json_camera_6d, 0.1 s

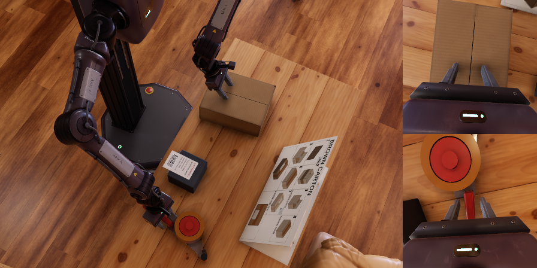R -130 314 1602, 21 54 81, -57 74 -35, 47. L 103 -174 1739, 46 51 73, -32 86 -40, 55. Base. Camera 1624, 0 -42 -91
{"right": {"position": [-0.130, 0.314, 1.602], "rotation": [0.797, 0.386, -0.465, -0.566, 0.745, -0.353], "gripper": 0.047}, "left": {"position": [0.103, -0.174, 1.739], "rotation": [0.828, 0.054, -0.558, -0.324, 0.858, -0.398], "gripper": 0.055}, "base": [0.000, 0.000, 0.000]}

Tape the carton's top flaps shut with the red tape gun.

{"right": {"position": [-0.129, 0.320, 1.612], "rotation": [0.796, 0.386, -0.467, -0.568, 0.744, -0.353], "gripper": 0.047}, "left": {"position": [0.101, -0.173, 1.746], "rotation": [0.833, 0.066, -0.549, -0.329, 0.858, -0.394], "gripper": 0.055}, "base": [0.000, 0.000, 0.000]}
